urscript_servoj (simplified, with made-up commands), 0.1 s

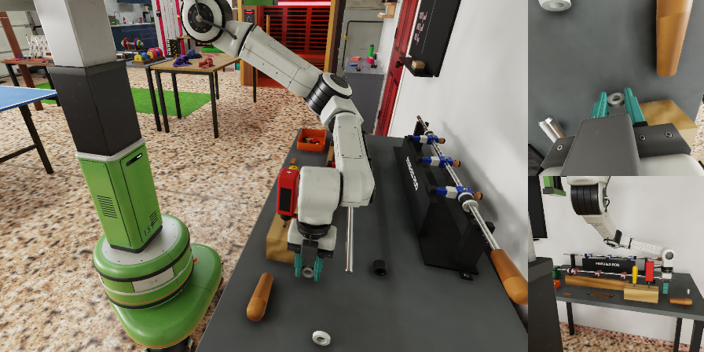R joints -7 62 101 84 -63 -77 8, 670 -313 852, 0 0 -100, -100 0 0, 31. Torso joints 545. Base. Camera 693 -782 1366, -23 83 -50, 96 26 0
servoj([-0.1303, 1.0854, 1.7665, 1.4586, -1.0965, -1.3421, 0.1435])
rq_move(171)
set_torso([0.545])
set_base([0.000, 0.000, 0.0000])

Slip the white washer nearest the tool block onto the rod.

servoj([-0.1372, 1.1464, 1.7426, 1.5230, -1.1469, -1.3925, 0.1156])
rq_move(187)
set_torso([0.544])
set_base([0.000, 0.000, 0.0001])
